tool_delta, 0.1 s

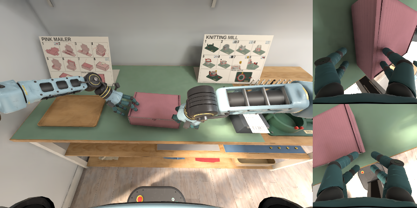R 121 435 268, 4 93 36, 92 11 -39, 26, tips 18 -21 131, 19 21 131, -19 21 131, -19 -21 131. L -141 511 379, 60 80 -4, 79 -60 -10, 79, tips 18 47 131, 19 -48 131, -19 -48 131, -19 46 131. Base. Head 0 51. Camera 1373, 0 78 63, 100 0 0

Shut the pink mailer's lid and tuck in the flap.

R525577500499489525499t500499499i500499500m500500500r500500500 L503513484503500500499t500500500i500500500m500499500r500496500 B500500500
